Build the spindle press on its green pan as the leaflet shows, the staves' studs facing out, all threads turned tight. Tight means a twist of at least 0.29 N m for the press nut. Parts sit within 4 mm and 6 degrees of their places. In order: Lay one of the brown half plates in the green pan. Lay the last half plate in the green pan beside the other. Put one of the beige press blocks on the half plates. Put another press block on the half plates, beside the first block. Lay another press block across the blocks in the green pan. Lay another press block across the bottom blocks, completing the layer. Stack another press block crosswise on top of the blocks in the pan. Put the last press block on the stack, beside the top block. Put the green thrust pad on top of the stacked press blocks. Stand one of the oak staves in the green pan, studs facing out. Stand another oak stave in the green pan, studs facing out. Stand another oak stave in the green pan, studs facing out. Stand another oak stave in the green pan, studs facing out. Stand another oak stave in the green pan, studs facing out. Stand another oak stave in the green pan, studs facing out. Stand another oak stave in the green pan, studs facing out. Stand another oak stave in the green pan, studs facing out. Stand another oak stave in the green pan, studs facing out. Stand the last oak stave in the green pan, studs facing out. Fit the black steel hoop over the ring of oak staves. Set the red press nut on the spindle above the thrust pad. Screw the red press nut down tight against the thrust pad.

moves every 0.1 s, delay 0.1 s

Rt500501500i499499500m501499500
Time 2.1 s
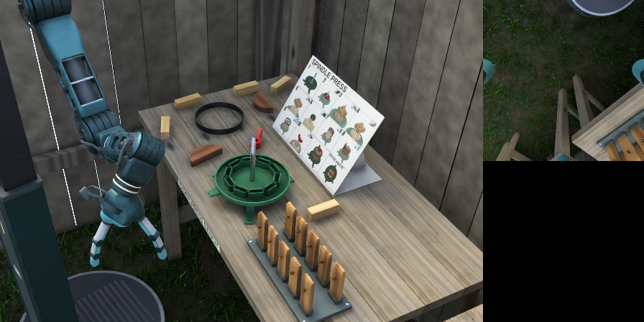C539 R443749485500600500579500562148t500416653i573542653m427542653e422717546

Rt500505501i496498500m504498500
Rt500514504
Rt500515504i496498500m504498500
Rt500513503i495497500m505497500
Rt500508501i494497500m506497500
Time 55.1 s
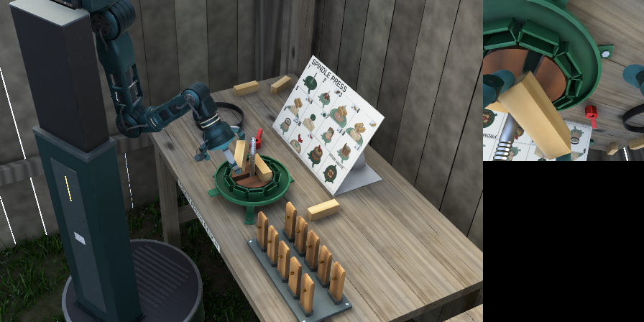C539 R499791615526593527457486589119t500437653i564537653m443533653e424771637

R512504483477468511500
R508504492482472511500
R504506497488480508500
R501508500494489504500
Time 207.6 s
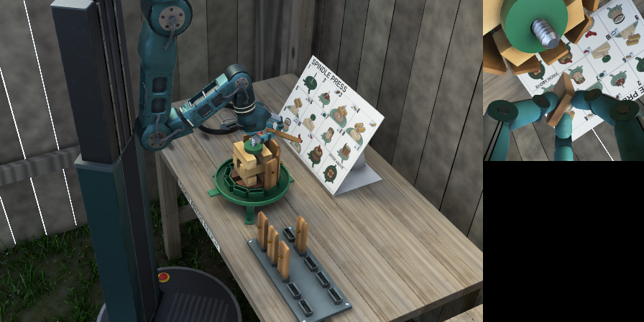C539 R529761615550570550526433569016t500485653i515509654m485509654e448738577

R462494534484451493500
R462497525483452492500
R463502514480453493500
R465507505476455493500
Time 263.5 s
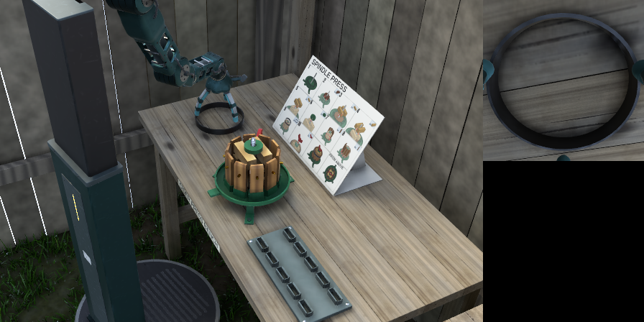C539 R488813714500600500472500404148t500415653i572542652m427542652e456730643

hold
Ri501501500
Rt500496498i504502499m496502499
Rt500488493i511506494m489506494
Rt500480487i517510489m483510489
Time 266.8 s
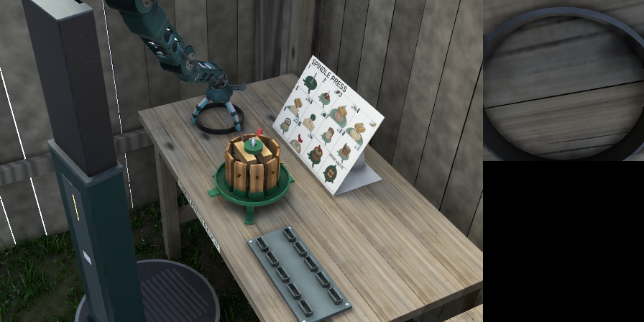C539 R488822715500600500472500404148t500404644i584548644m415549643e460724651

hold
R500490500
R500480500
R501474499503499499500
R502472494505499499500
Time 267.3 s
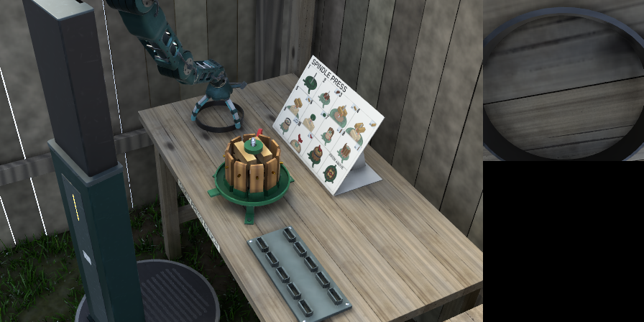C539 R488819715500600500473500404148t500404644i584548644m415549643e457727646

R504470486505499499500
R507467478504499499500
R511464467502499500500
R515462459500500501500
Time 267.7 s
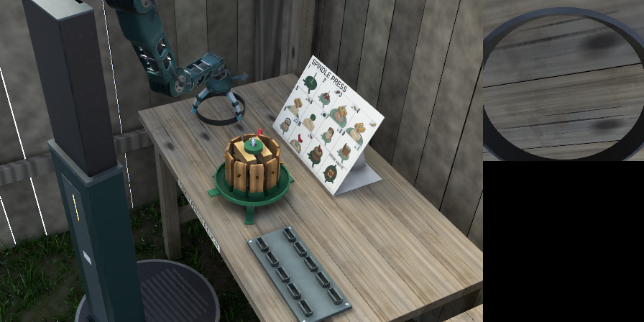C539 R490806709501600507474507404148t500404644i584548644m415549643e452734633

R520462452497501500500
R524463447495503499500
R526465444494504498500
R526467443494504496500
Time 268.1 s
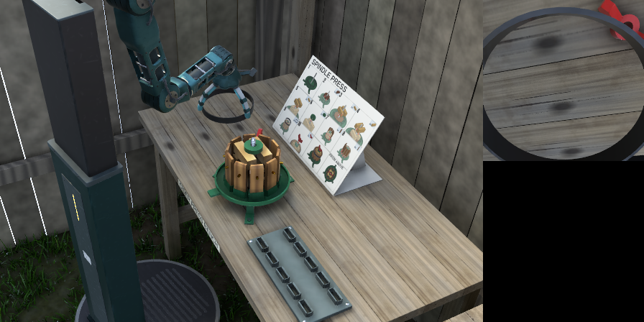C539 R498791689501600504473504404148t500404644i584548644m415549643e448737620

R524466443493503495500
R521465442493502494500t500534509i452471510m549470510
R517467440493502494500
R515471438493504495500m549470510
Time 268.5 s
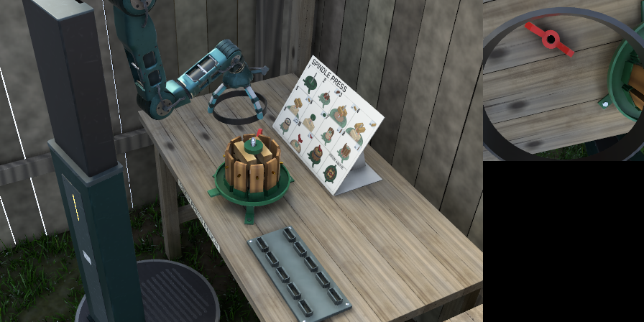C539 R508777664508600495469498405148t500404644i584548644m415549643e446738614

R515480435495511497500m549470510
R516488433497518500500m549470510
R514498432501525503500m549470510
R512505435504530504500m549470510
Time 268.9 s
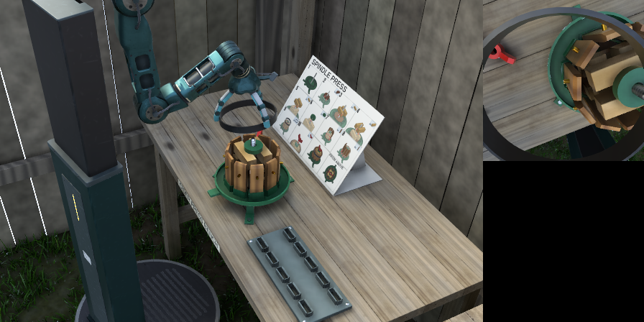C539 R514768636510599488455494411148t500404644i584548644m415549643e443739610

R507511449508531504500i452471510m549470510
R504515467510528503500i452471510m549470510
R502516484507518502500i452471510m549470510
R501514495503507500500i452471510m549470510
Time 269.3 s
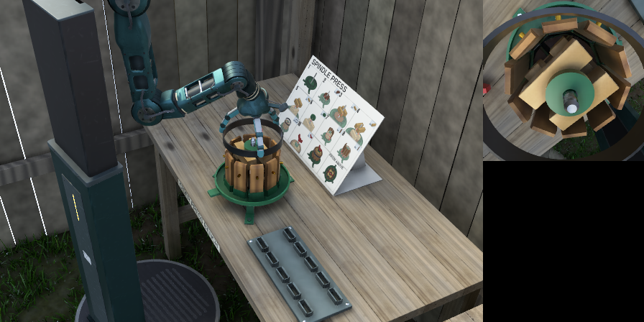C539 R517772615501600497422499437148t500404644i584548644m416549643e441739608

R501508500i452471510m549470510
Rt500535509i452471510m549470510
Ri452471510m549470510
R500499500i452471510m549470510
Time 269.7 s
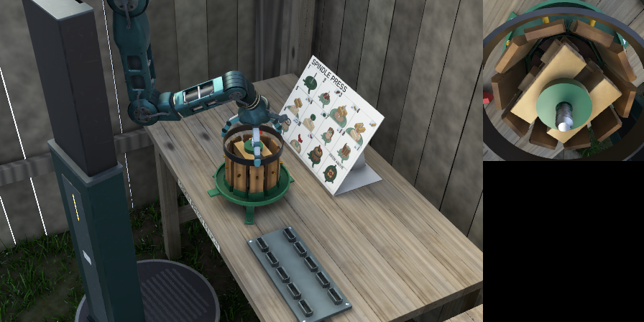C539 R517777614500600500418500442148t500404644i584548644m416549643e439739608

R500500500i452471510m549469510
R500502500500501500500i452471510m548469510
R500505500i452471510m548469510
R500508500i453471510m548469510
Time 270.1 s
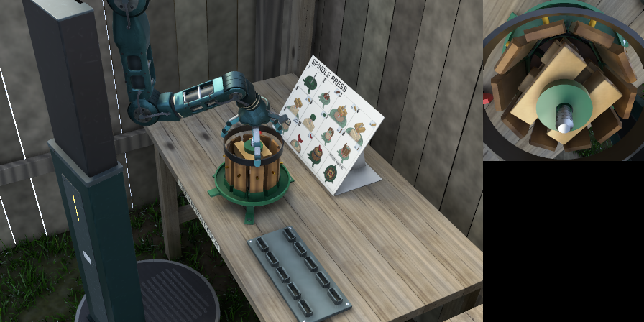C539 R517777614500600500418500442148t500404644i584548644m415549643e439739608

R500509500i453471510m548469510
R499510500i453471510m548469510
R499512500i453471510m548469510
R499512500i453471510m548469510
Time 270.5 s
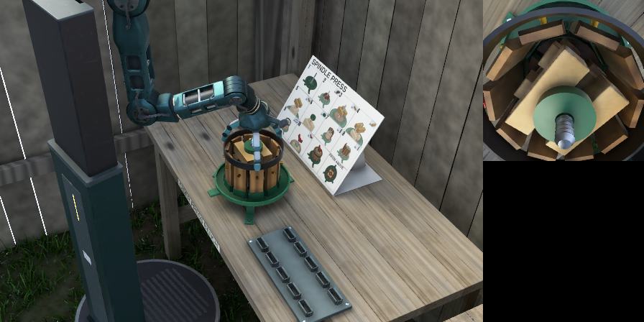C539 R517781614500600500418500443148t500404644i584548644m415549643e438739608

R500511500i453471510m548469510
R500509500i453471510m548469510
R500506500i453471510m548469510
R500503500i453471510m548469510
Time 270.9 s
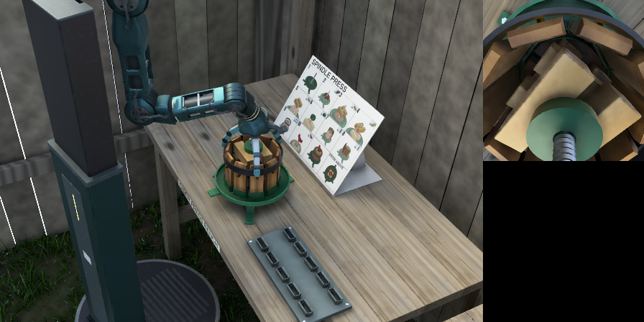C539 R517787614500600500418500443148t500404644i584548644m415549643e437739608

Ri453471510m548469510
Ri453471510m548469510
Ri453471510m548469510
R500500500t500526508i465478511m536477511
Rt500508504i489493506m512492506
Rt500499500i501500500m499500500
Rt500499499i501501499m499501499
Rt500499499i501501499m499501499
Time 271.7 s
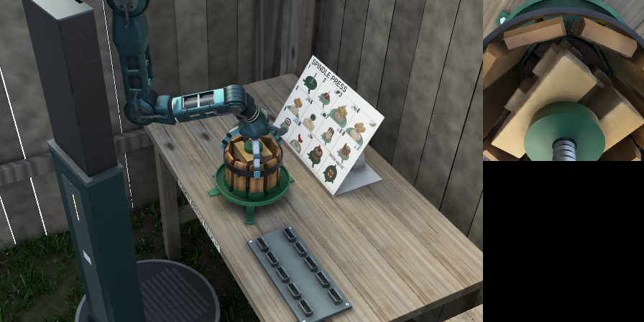C539 R517788614500600500418500443148t500402644i585549643m414550643e437739608

Rt500499498i501501499m499501499
Rt500494495i505503497m495503497
Rt500488490i508505495m492505496
Rt500491493m494504496
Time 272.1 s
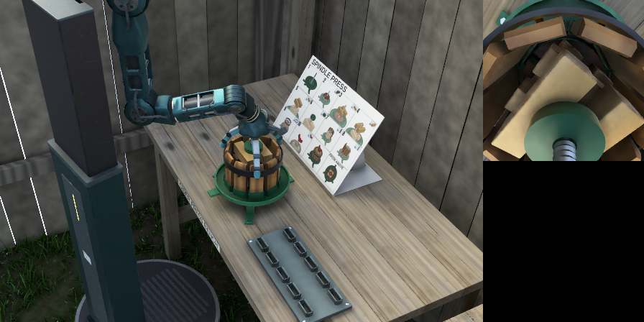C539 R517788614500600500418500443148t500398640i589552641m410552640e437739608

Rt500496497
hold
hold
R500488500
R500477500
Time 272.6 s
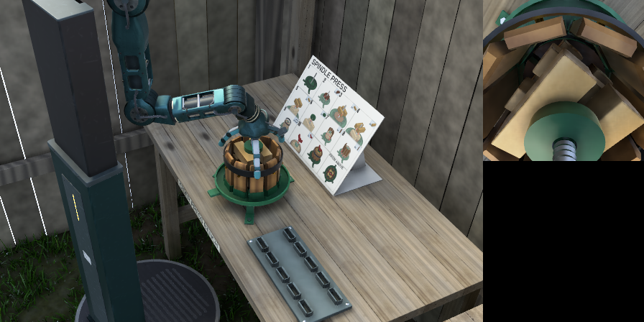C539 R517788614500600500418500443148t500391635i595555637m406554638e437739608

R500482500500500501500
hold
hold
R500500500
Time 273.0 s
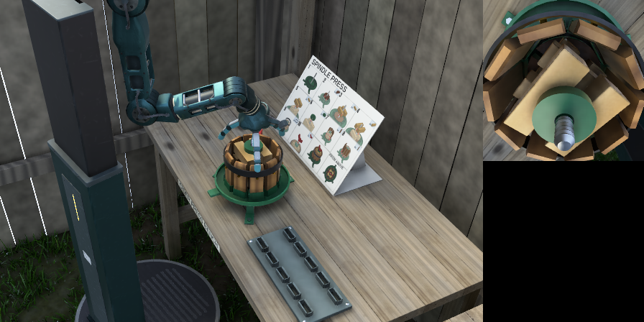C539 R517781614500600500418500443148t500391635i595555637m406554638e438739608

R500498500499499500500t500503503i497498502m503498502
R500489501495492502500t500509507i492495505m508495505
R501481504490483504500t500512510i489494508m511494508
R505481512482471504500t500511509i490494508m510494508
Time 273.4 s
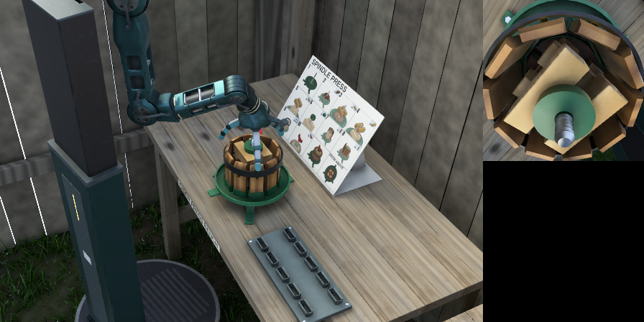C539 R517779614499600497421497439148t500395638i592553639m409552640e440739608

R507488522476461503500t500509507i491495507m510494508
R508494532475456501500t500509506i489494507m511494508
R508497537476454499500t500509506i488493507m512493506
R508500538478453497500t500509505i489494505m512493504
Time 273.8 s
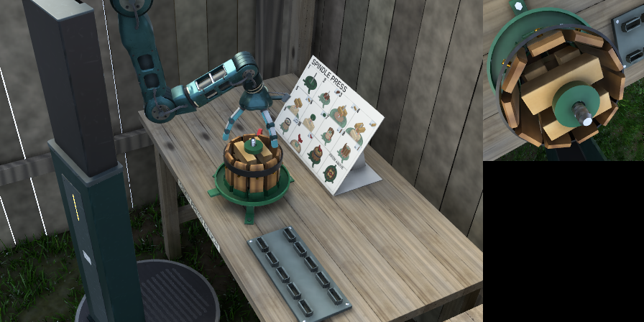C539 R520774621505594466462470413148t500408648i580546648m421545649e450738611

R509502537480453497500t500508502i491495502m511494501
R509505533482452499500t500508501i491495501m510494500
R510507530484451502500t500507500i490494500m509495500
R509510526485451505500t500506500i490494500m510494500
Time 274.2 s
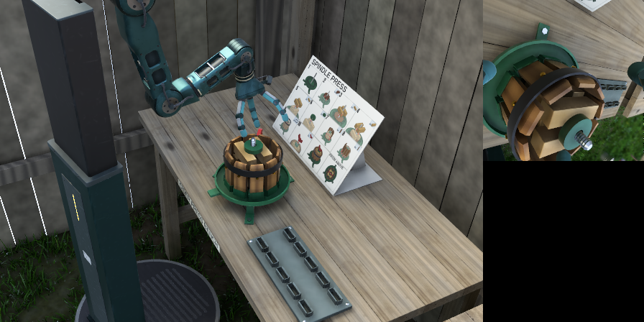C539 R524774637539579453522443421139t500419652i567539653m436537653e452737617

R508513524486450507500t500508500i490494500m510494500
R506517521488450509500t500509500i490494500m510494500
R503520519489450511500t500510500i490494500m510494500
R499522518489450511500t500509500i490494500m510494500
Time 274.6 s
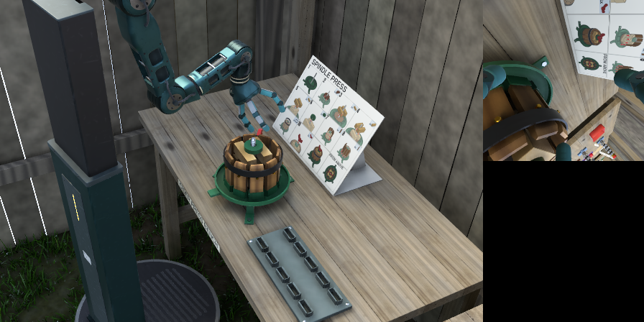C539 R528779648559576474570435470114t500429653i555532653m448530653e453737619

R497522518488450511500t500509500i490494500m510494500
R495521519487451510500t500509500i490494500m510494500
R494520520486451508500t500509500i490494500m510494500
R494519521484450505500t500510500i490494500m511494500
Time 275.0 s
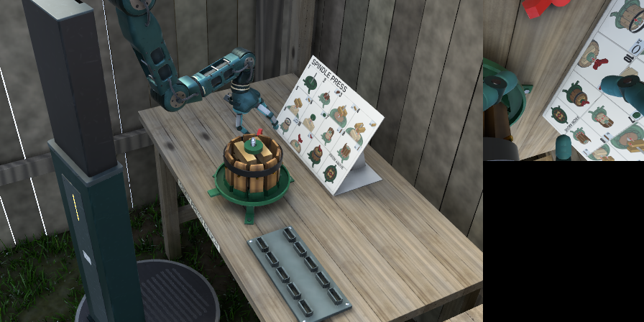C539 R527789656555583503577448538088t500440653i543525653m459524653e456736622

R496517521484450503500t500509500i490494500m505497500
R497515520485450503500t500511500i495497500m505497500
R498514519485450504500t500512500i495497500
R498514517485450505500t500512500
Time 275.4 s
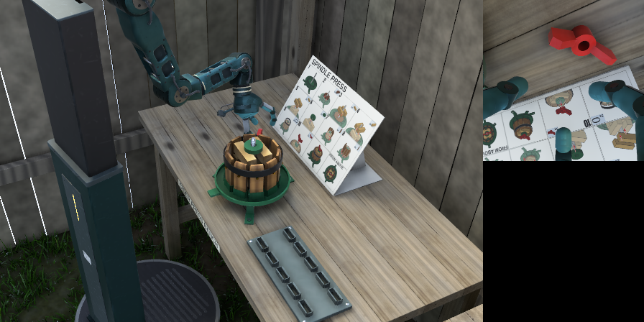C539 R525797665541589519530467590065t500452653i532519653m468519653e457735626

R497514514485450506500t500502499i496497499m504498499
R497513511485450507500t500506498i490494497m510494497
R497513509484451507500t500501500i499500500m501500500
R498512507485452506500t500508499i494496498m506496498
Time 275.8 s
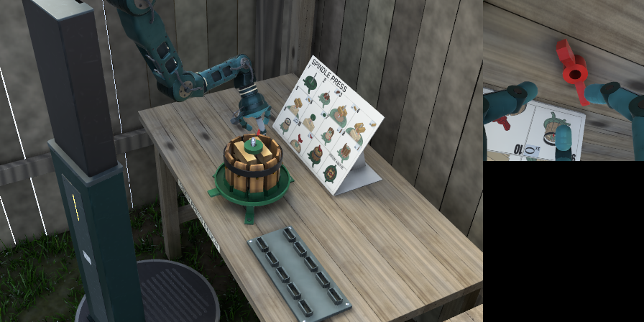C539 R523803672518596520460488591051t500461652i527516652m473516652e460733630

R498511506485454505500t500502501i505503501m495503501
R498509505488462504500
R498507505491471502500
R499504503495484501500
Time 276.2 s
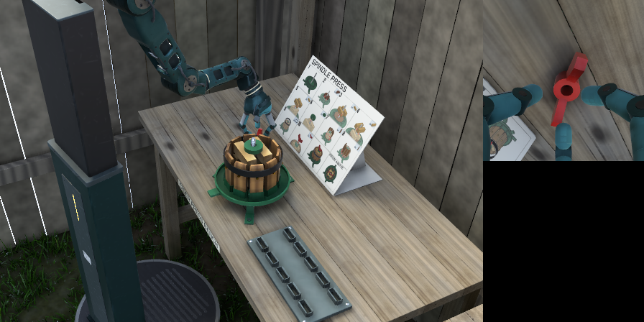C539 R522808674501600504413499549048t500466652i527516652m473516652e462731634

hold
hold
hold
R499508500
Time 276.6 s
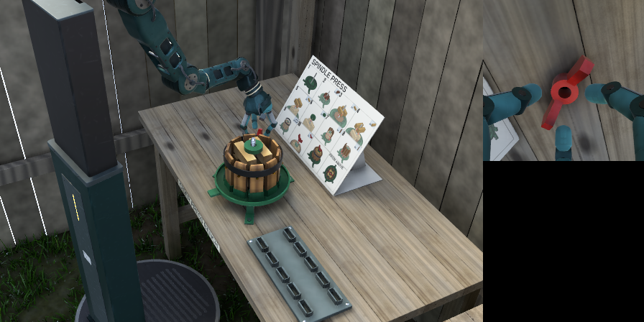C539 R522809675500600500407500536051t500466653i529517652m471517652e463731635

R499517500
R499521500
R500520500
R501516501
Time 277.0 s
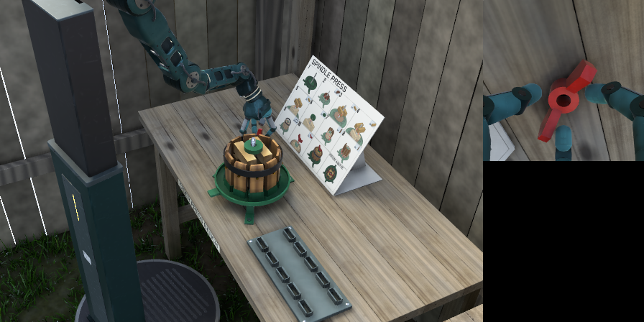C539 R521815675500600500407500537051t500466653i529517652m471517652e464730637

R500512500
R500506500
hold
hold
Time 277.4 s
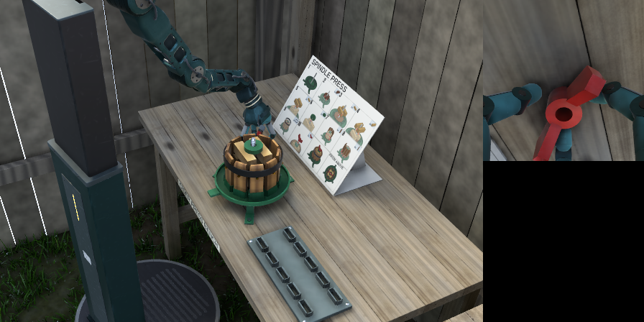C539 R521820675500600500407500537051t500466653i529517652m471517652e467727640

hold
Rt500507501i496498501m504498501
hold
Rt500508500i496498501m504498501
Rt500510499i495497501m505497501
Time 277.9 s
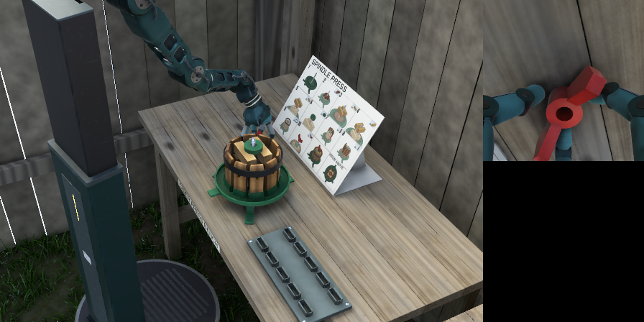C539 R521820675500600500407500537045t500470653i527516653m473516653e467727640

Ri495497500m506497500
Ri494496500m506496500
Rt500508499i493496499m507496499
Rt500511497i493496498m507496498
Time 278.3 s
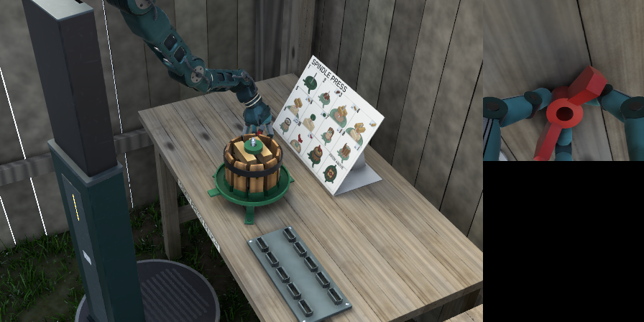C539 R521820675500600500407500537035t500476654i523514654m477513654e467727640

Rt500513496i494496498m506496498
Rt500515494
Rt500517492i495496498m505497498
hold
R500499500
R500490500
R500479500500499500500
R500470498501498499500
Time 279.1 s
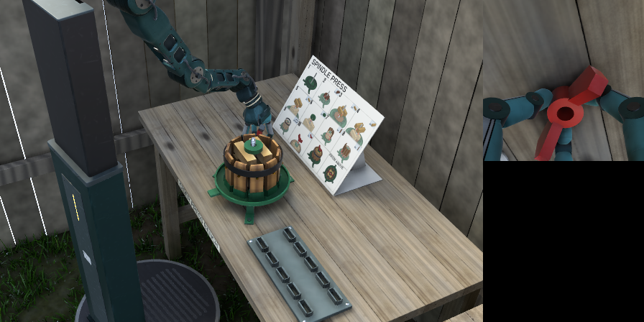C539 R521819675500600500407500537034t500478654i523513654m477513654e466728639

R498465494502498500500
R497462487
R497461482501498500500
R496459476502498500500
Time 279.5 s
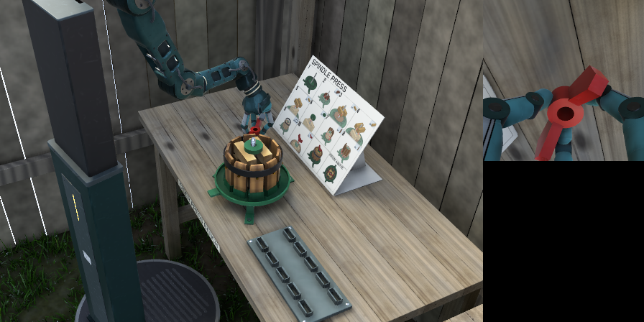C539 R521805672500600502406499535034t500478653i523513654m477513654e459733630

R495457472502498500500
R494455467503497499500
R493454463503497498500
R492455457503498496500
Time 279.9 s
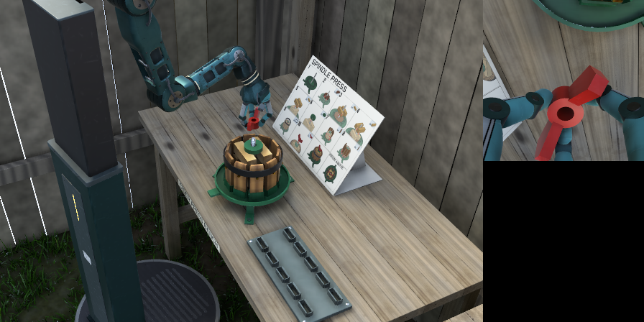C539 R518787660500600505405499531034t500478653i523513654m477513654e452737620

R492456451503498495500
R492460444502500496500
R495467441499502496500
R499477444496503498500
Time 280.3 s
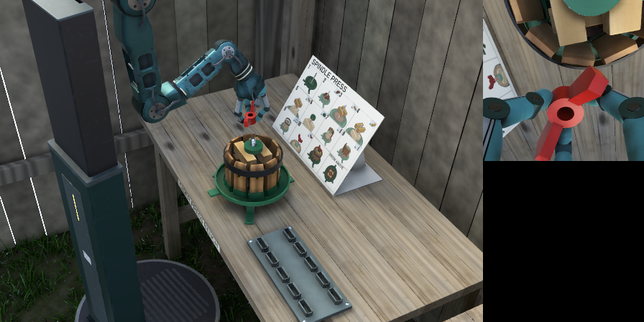C539 R515769639506599509404503529034t500478653i523514654m477513654e442739610

R503486450494504501500
R506493463494504504500
R507497475495503504500
R505502485497501504500
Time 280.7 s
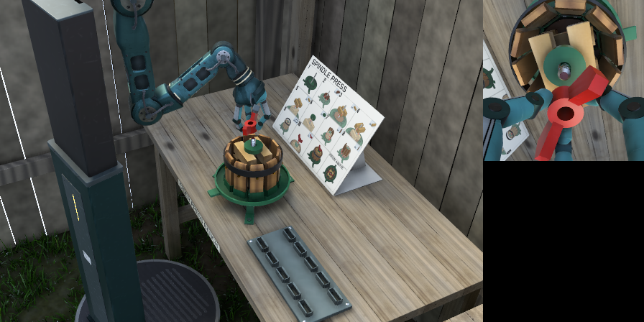C539 R515762618506600503406504533034t500478653i523514654m477513654e440739609

R502506491499500504500
R501504496
hold
hold
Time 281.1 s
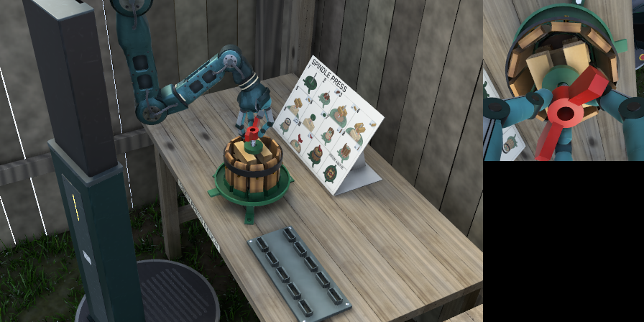C539 R517764613500600501406500534034t500478653i523514654m477513654e443739609

hold
R501501501500499502500
R502503501500499503500
R502504501
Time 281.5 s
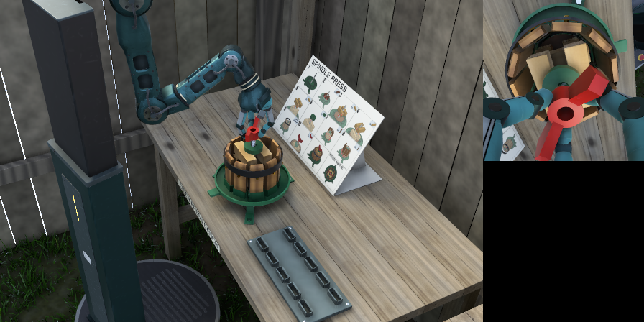C539 R517765613499600500406499533034t500478653i523514654m477513654e444739609

R500505501
R499505500
R499504500
R500503500
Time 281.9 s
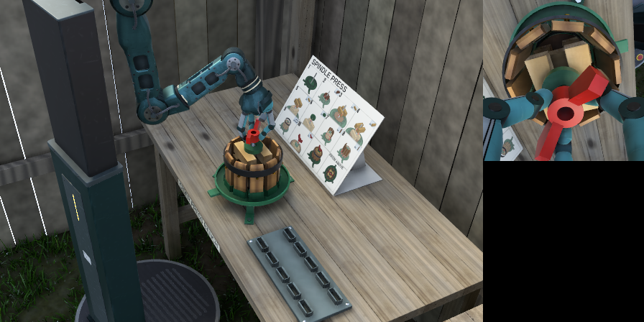C539 R517767614498600500406498533034t500478653i523514654m477513654e444739609

R500503500501501500500
R500502500501508500500
R500500500500516500500
R500501500500526500500t500503498
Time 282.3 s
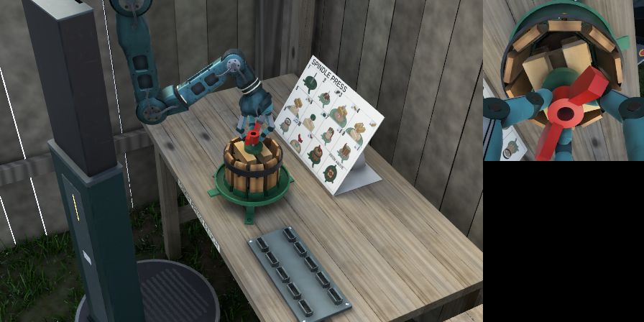C539 R517768614498600501409498541034t500478653i523513654m477513654e443739609

R500501499500533500500t500505497
R500500499500533501500t500507497
R501500499499527501500t500511495i495497498
R501500499499516500500t500514495
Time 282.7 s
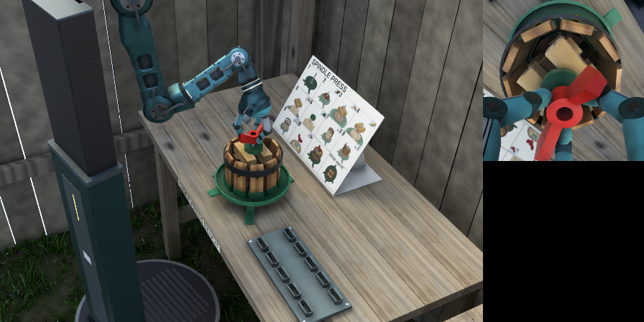C539 R517768614498600502435497576034t500477653i523513654m477513654e448738611

Rm504497498
hold
hold
Rt500492499i508504501m492505501
Rt500485503i510506502m490506502
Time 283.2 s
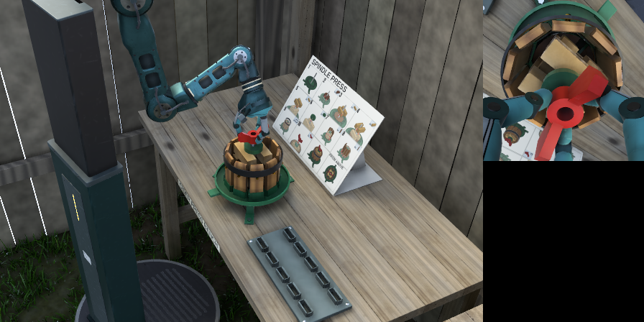C539 R517768613499600502442498581033t500478653i523513654m477513654e450738611

Rt500485503i510506502m490506502
R500501500t500485503i511506502m489506502
Rt500485501i511506501m489506501
Rt500485501i511506501m489506501
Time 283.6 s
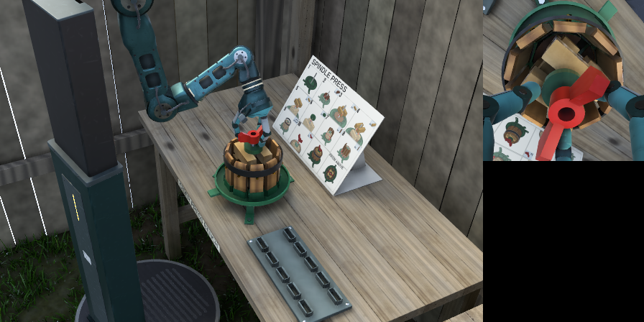C539 R517768613499600502442498581060t500462656i533519656m466519656e450738611

Rt500485500i511506500m489506500
R500500500t500485499i511506500m489506500
Rt500484498i511506499m489506499
Rt500488499i511506499m489506499
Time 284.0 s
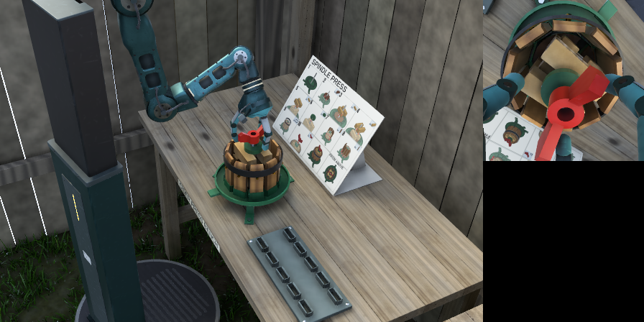C539 R517768613499600502442498581093t500443656i546527657m453527657e450738611

Rt500492499i511506498m489506498
Rt500494500i511506498m489506498
R500499498500498500500t500495497i507504496m493504496
R502496489500489500500t500491497i509505497m491505497
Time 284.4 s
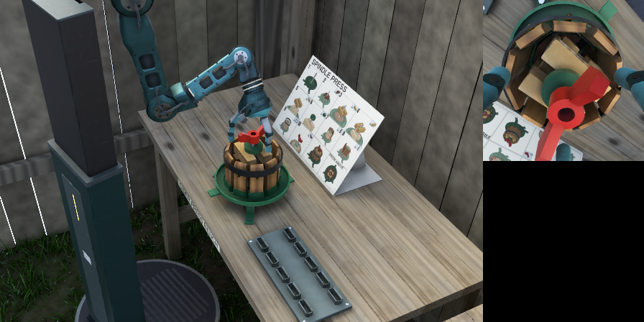C539 R517768613499600502442498581121t500430655i559534655m441534655e450738611

R503493480499480499500t500487498i511507498m489506498
R503491477499477499500t500491500
R504492478499480499500t500494500
R510495481500488499500
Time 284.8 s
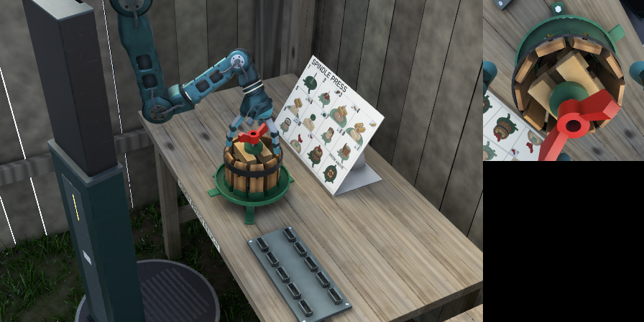C539 R518766607499600501424499565148t500417653i572541652m429541652e447738609

R517498482
R518500476
R513500467
R496501460
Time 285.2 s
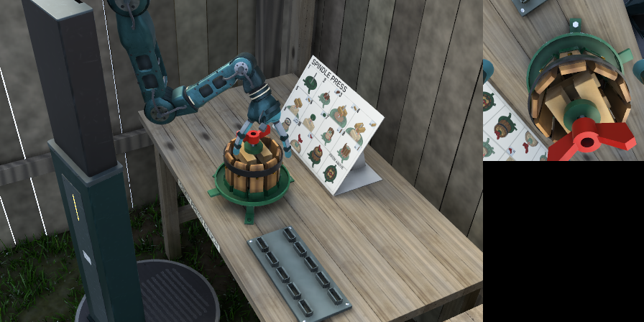C539 R524765598500600501417499556148t500415652i573542652m426543652e451738608

R478501459
R460500475
R452500498
R459501524m502499502
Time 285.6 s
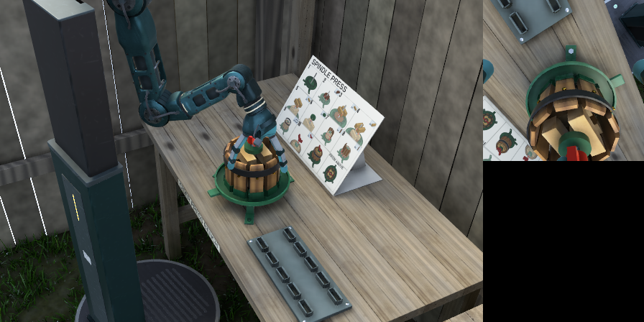C539 R517765583500600501418499557148t500415652i573542652m426543652e446739606

R475501542m501499501
R502501547
R526501541
R544501521m497502499
